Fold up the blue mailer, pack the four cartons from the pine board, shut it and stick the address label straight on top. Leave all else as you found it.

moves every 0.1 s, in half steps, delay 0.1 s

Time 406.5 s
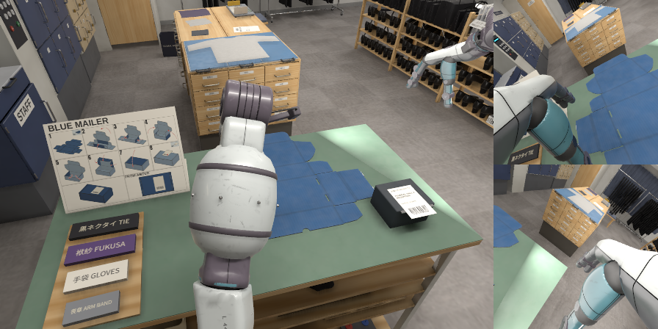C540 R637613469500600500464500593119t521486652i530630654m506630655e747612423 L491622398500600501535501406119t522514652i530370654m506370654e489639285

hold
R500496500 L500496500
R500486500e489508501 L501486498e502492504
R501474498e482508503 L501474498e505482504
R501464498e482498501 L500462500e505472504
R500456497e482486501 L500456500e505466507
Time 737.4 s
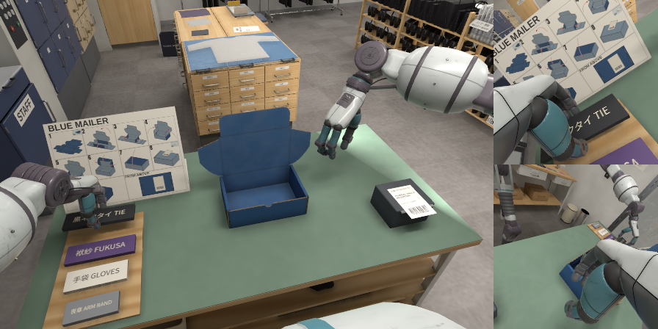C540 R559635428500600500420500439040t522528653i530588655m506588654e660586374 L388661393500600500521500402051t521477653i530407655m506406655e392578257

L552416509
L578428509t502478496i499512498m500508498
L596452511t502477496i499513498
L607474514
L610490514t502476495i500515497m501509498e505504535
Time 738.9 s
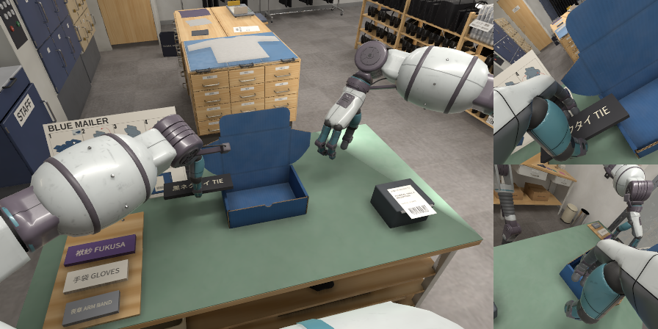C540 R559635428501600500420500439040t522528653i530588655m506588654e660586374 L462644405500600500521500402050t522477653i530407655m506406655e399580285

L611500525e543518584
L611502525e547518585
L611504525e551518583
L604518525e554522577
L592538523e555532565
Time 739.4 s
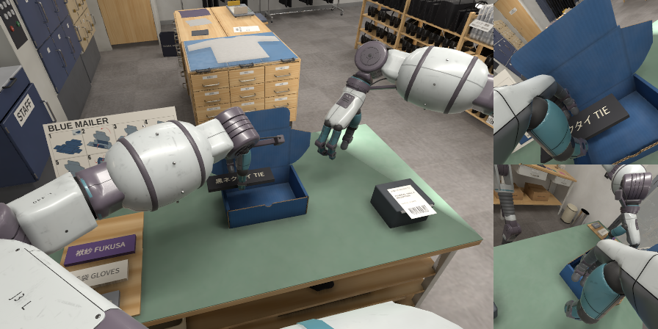C540 R559635428501600500420500439040t522528653i530588655m506588654e660586374 L491644411500600500521500402050t522477653i530407655m506406655e411585307

L566544514e543530545
L532522505
hold
hold
hold
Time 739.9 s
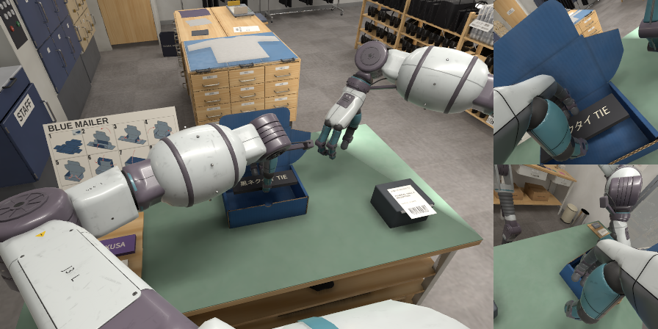C540 R559635428500600500421500439040t522528653i530588655m506588654e660586374 L505651415500600500521500402050t522477653i530407655m506406655e419590317

L500536497
L498572496
L499594494e508540493
L498584499e508534496
L498564499e508530496
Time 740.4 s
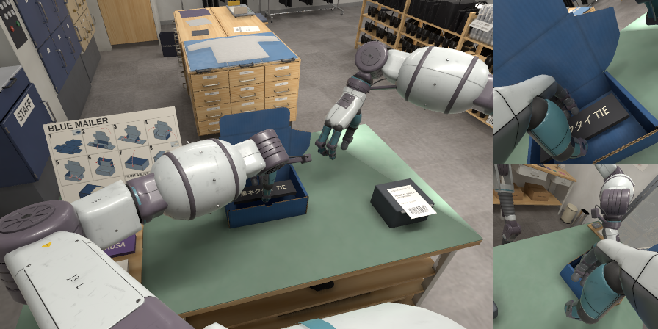C540 R559635428500600500420500439040t522528653i530588655m506588654e660586374 L505665414500600499521499402050t522477653i530407655m506406655e421597316

L500544497t501481496i500512498m500507498e505520497
L500518500502500501500t500493499i500504499m500503499
Lt500501500i500499500m500499500
L500500500
R500500500 Li500499500m500499500
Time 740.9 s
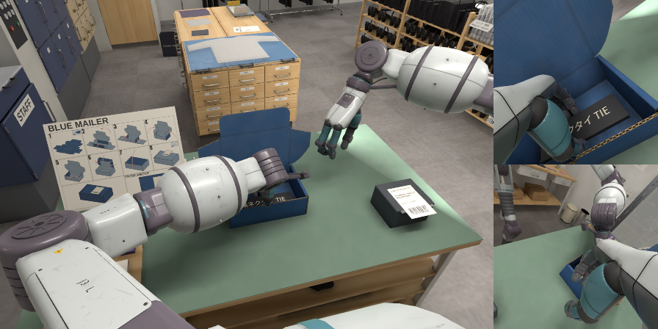C540 R559635428500600500420500439040t522528653i530588655m506588654e660586374 L505673414500600500521500402052t521478653i530406655m506406655e422599315

Lt501500500i500499500m500499500
L500500500t500502500i500497500m500497500
Lt500507500i500494500m500493500
Lt500509500i500492500m500492500
Lt500506500i500495500m500495500
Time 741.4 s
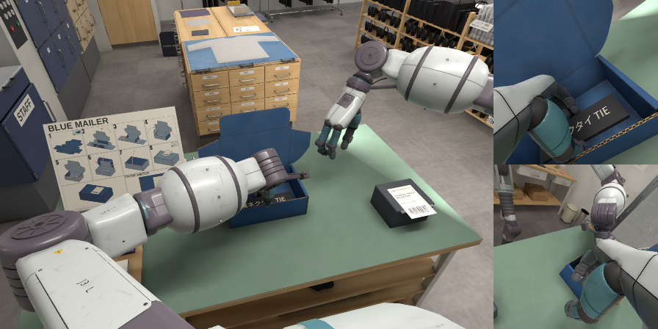C540 R559635428500600500420500439040t522528653i530588655m506588654e660586374 L505673414500600500521500402063t522483654i530401655m506400655e421600315

Lm500499500
hold
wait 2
L500454500
L498408499
L488386498e478444498
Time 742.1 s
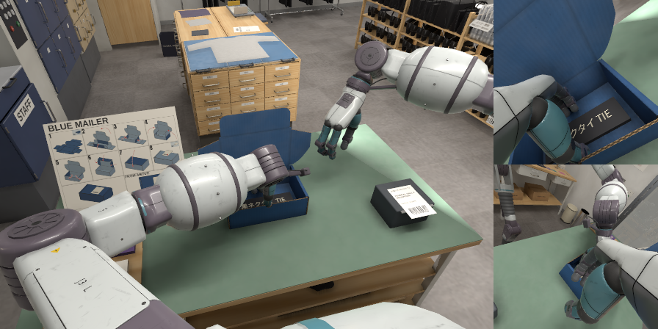C540 R559635428500600500420500439040t522528653i530588655m506588654e661586374 L505664414500600500521500402070t522487654i530397655m506397655e420596315

L475398493e475444490
L446420487e461452466
L418446480e450460444
L401474474
L396488473
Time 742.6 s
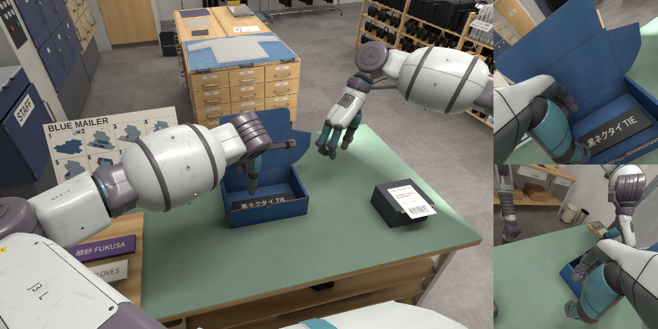C540 R559635428500600500420500439040t522528653i530588655m506588654e661586374 L492646410500600500521500402070t522487654i530397655m506397655e412586309

L396498470
L396500470e457478419
L396500470e462476420
L396498470e468478422
L396502467e470482419
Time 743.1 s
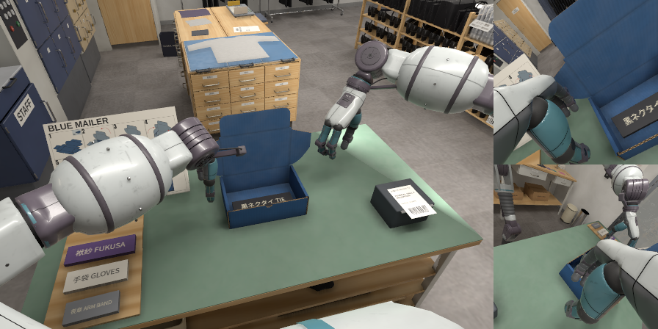C540 R559635428500600500420500439040t522528653i530588655m506588654e661586374 L465645403500600500521500402070t522487654i530397655m506397655e400581287

L397500465e475482420
L399500462498498499500e476482419
L401500461e480480422
L400500458
L400498458
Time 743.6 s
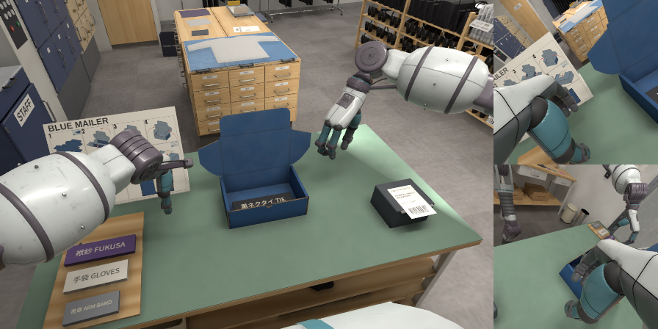C540 R559635428500600500420500439040t522528653i530588655m506588654e661586374 L435645392500600500522500402070t522487654i530397655m506397655e392575262

L400500458
L400502458
L400504458500498500500
L403508458
L406524457
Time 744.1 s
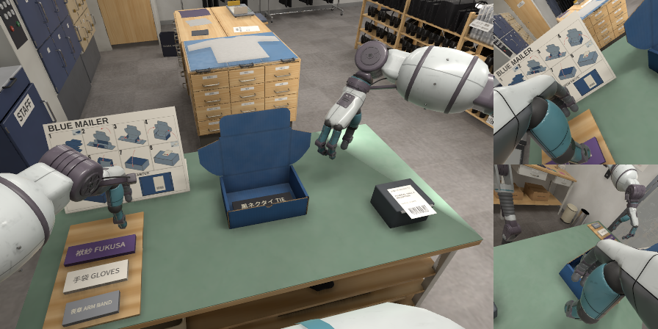C540 R559635428500600500420500439040t522528653i530588655m506588654e661586374 L411646382500600500522500403070t522487654i530397655m506397655e391572247

L415542459
L431566465
L449576471
L471554482
L491520492
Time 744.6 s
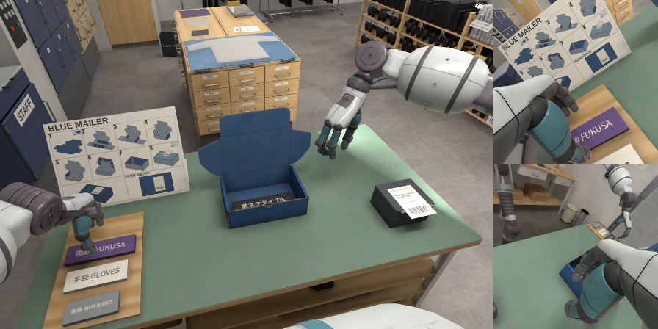C540 R559635428500600500420500439040t522528653i530588655m506588654e661586374 L393660373500600499522499403070t522487654i530397655m506397655e391571238

hold
hold
L502528501t500498500i500502500m500502500
L502556504t500497500m500501500e500510523
L502554504t500490499i500506499m500504499
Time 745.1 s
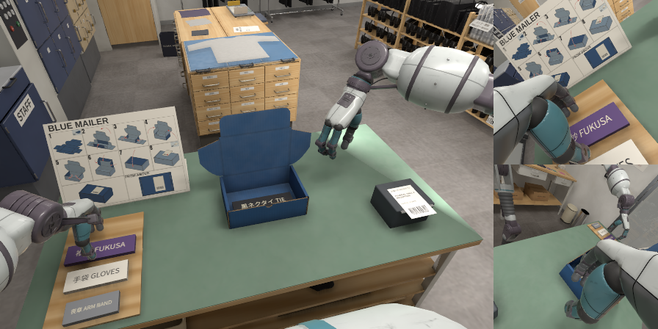C540 R560635428500600500420500439040t522528653i530588655m506588654e660586374 L393664372500600500523500403068t522486654i530398655m506398655e391572238

L499530504t499500500i500501500m500501500
L498520499t500501500
L501518498
L501510498t500501500
hold
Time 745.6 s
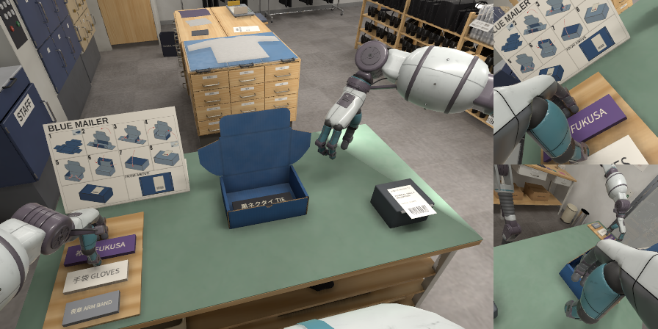C540 R559635428500600500420500439040t522528653i530588655m506588654e661586374 L393672373500600500523500403064t521484653i530400655m506399655e391574242

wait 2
Lt500497500i500503500m500504500
Lt500495500i500505500m500505500
Lm500505500
Lt500496500i500505500m500505500
Lt500501500i500505500m500501500
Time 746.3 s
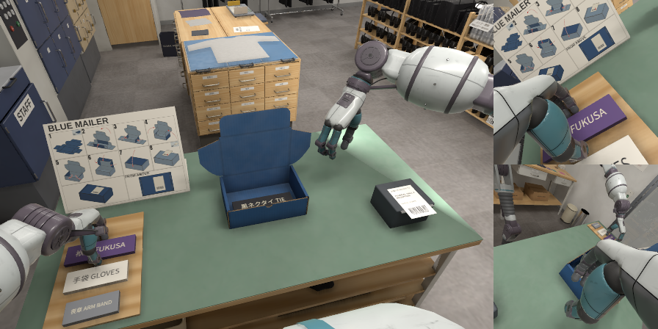C540 R559635428500600500420500439040t522528653i530588655m506588654e661586374 L393672373500600500523500403058t522480653i530402655m506403655e391574242

Li500505500
Lt500496499i500503499m500502499
Lt501485498i500508499m500505499
Lt502476496i500515497m500509498
L500502500t502475495i500517497m500510498
L500494500t501475495i500519497m500511498
L500478500
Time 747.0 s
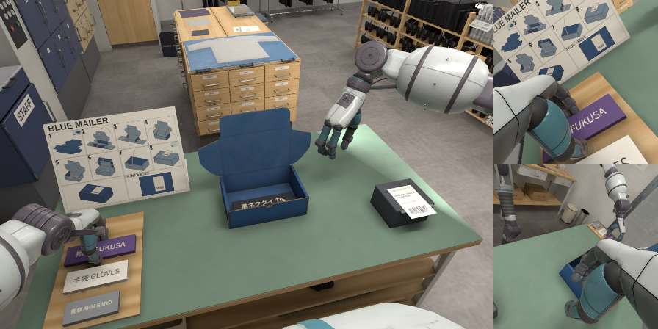C540 R559635428500600500420500439040t522528653i530588655m506588654e661586374 L393672373500600500523500403052t522478653i530405654m506405654e391574241

L500458500
L500440500
L499444502
L502470501
hold
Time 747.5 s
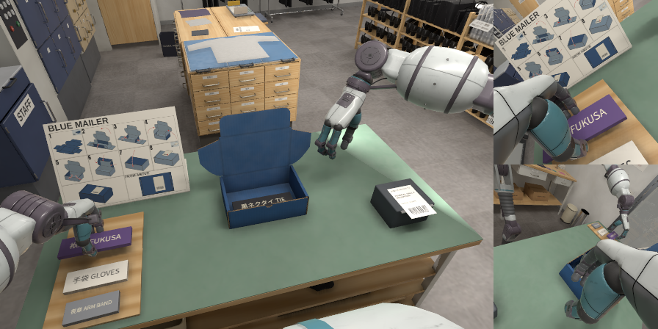C540 R559635428500600500420500439040t522528653i530588655m506588654e660586374 L393662373500600500523500403052t522478653i530407655m506406655e391571238

hold
hold
hold
L520460511
L540424524
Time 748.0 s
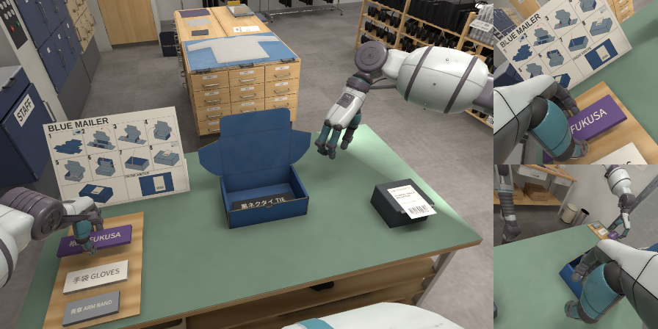C540 R559635428500600500420500439040t522528653i530588655m506588654e661586374 L393661373500600500523500403052t522478653i530407655m506406655e391571238

L564416536
L583440541
L594462545e500504551
L600480545
L603490545500502500500
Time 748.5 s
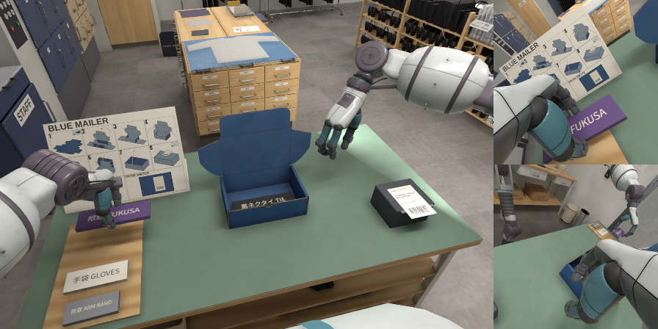C540 R559635428500600500420500439040t522528653i530588655m506588654e661586374 L410645382500600500523500403052t522478653i530407655m506406655e391571245

L604498543
L604500543
L604500543e512514577
L605500541500502500500
L605498541
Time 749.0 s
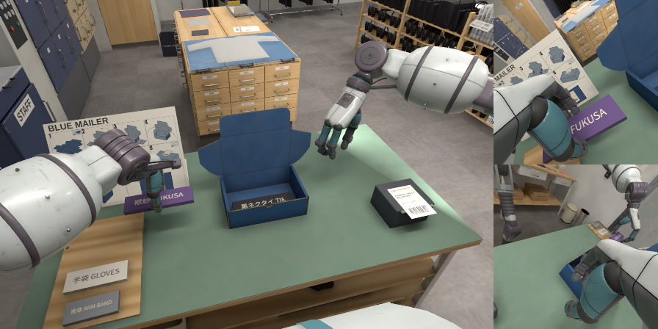C540 R559635428501600500420500439040t522528653i530588655m506588654e661586374 L438644393500600500522500402052t522478653i530407655m506406655e393576264

L605502539
L606500537e527516584
L608500536e532512588
L609498534e536514586
L609500531e540520584
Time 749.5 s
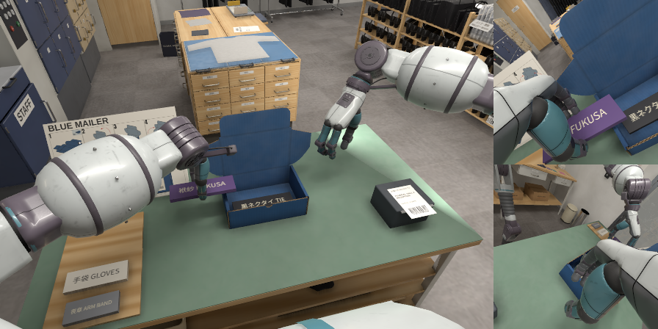C540 R559635428501600500421500439040t522528653i530588655m506588654e660586374 L465644403500600500521500402052t522478653i530407655m506406655e399580286

L608500528e545518585
L608506528e549518586
L605510529e554520582
L597526527e555526572
L582542520e550530559
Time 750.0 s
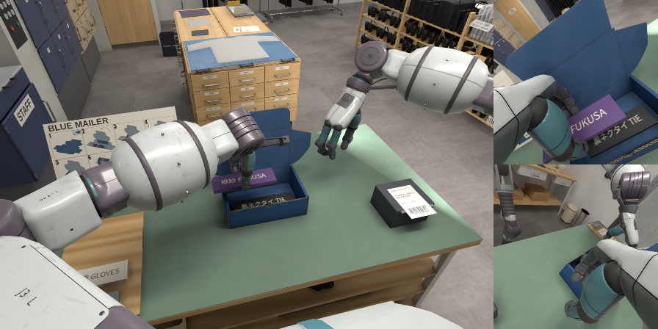C540 R559635428501600500420500439040t522528653i530588655m506588654e660586374 L494645411500600499521499402052t522478653i530407655m506406655e412585308

L548536511
L516510505
hold
hold
hold
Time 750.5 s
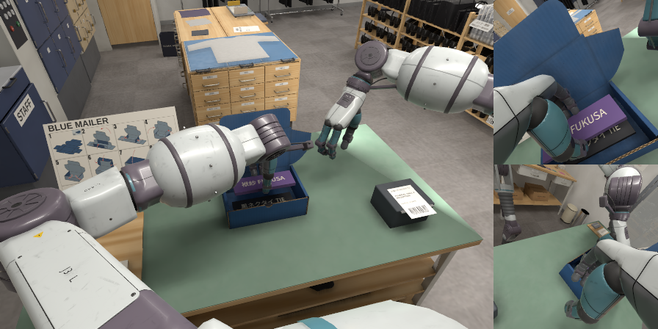C540 R559635428500600500420500439040t522528653i530588655m506588654e660586374 L505651414500600499521499402052t522478653i530407655m506406655e419589316

hold
L500500503
L500500503
hold
L500500500
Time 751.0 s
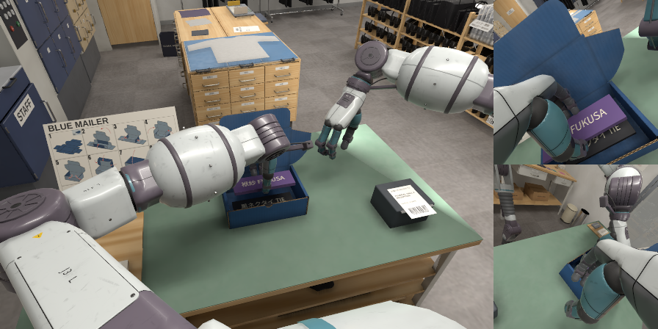C540 R559635428500600500420500439040t522528653i530588655m506588654e661586374 L505651414500600500521500402052t522478653i530407655m506406655e419589316

hold
hold
L500530500
L500560500
L500578497e508534496
L500572500e507528498
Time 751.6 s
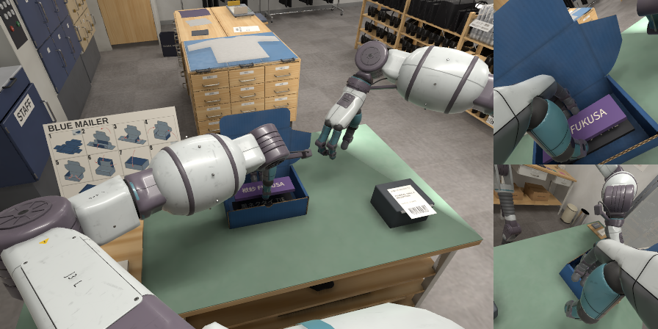C540 R559635428500600500420500439040t522528653i530588655m506588654e660586374 L505659414500600499521499402052t522478653i530407655m506406655e420593316

L500558500
L501540498t501480497i499513498m501507498
L500518500t500493499i500504499m500503499
Lt500501500i500499500m500499500
hold
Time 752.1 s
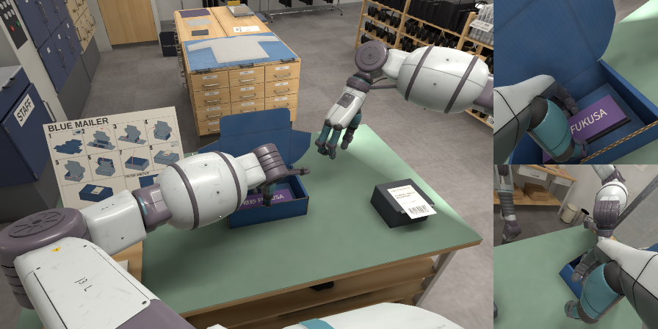C540 R559635428500600500420500439040t522528653i530588655m506588654e661586374 L505670414500600499521499402053t521479653i530406655m506406655e421598316

Li500499500m500499500
Lt500500499m500499500
Lt500502500i500497500m500497500
Lt500506500i500493500m500493500
Lt500508500i500492500m500492500
Lt500505500m500495500
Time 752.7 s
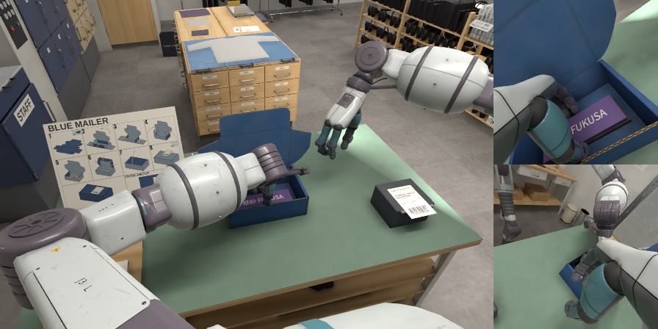C540 R559635428500600500420500439040t522528653i530588655m506588654e661586374 L505670414500600500521500402064t521484653i530400655m506400655e421598315

Li500498500
hold
Lm500499500
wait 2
L500454500m500498499
L497408500t500501500e487456503
L483388496e477442494
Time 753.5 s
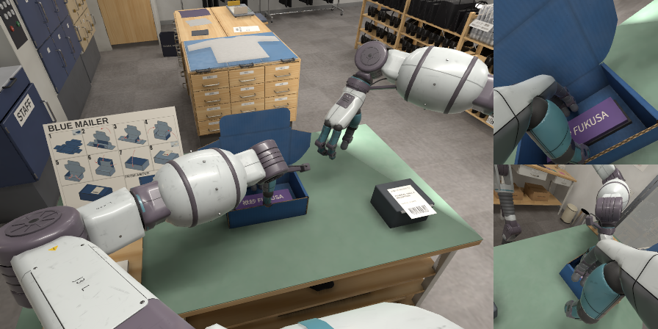C540 R559635428500600500420500439040t522528653i530588655m506588654e661586374 L505664414500600500521500402071t521487653i530396655m506396654e421597315

L464404487m500499500e468448479
L434436480m500500501e455460454
L409462475m500501501e448468434
L395484471e446476420
L393496470e449482417
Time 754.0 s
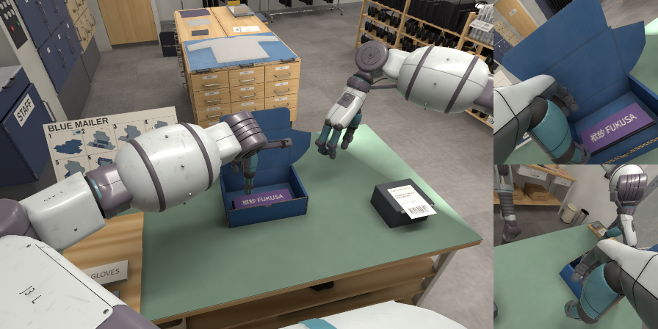C540 R559635428500600500420500439040t522528653i530588655m506588654e661586374 L490646410500600500521500402072t521488653i530396655m506396655e411585307

L393498470e454480417
L394500469
L395498464
L399502457
L402500449500498500500e467478407
